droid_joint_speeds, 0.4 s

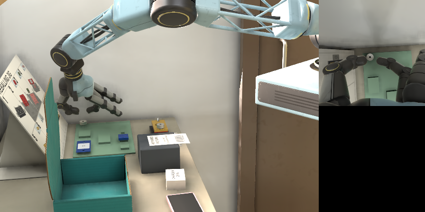R joints -69 74 -58 77 36 49 149, 784 402 56, 33 -35 -88, -66 -75 5, 23, tips 0 -24 158, 30 125 157, 0 22 160, -30 124 157. Torso joints 586. Camera -704 1350 642, 72 -62 -31, -66 -75 -3

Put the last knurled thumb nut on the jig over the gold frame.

[0.01, 0.06, 0.00, -0.05, 0.00, 0.00, 0.04, 0.84, 0.000, 0.000, 0.000, 0.000, 0.000, 0.000, 0.000, 0.000, 0.000, 0.000, 0.000, 0.000, 0.000]
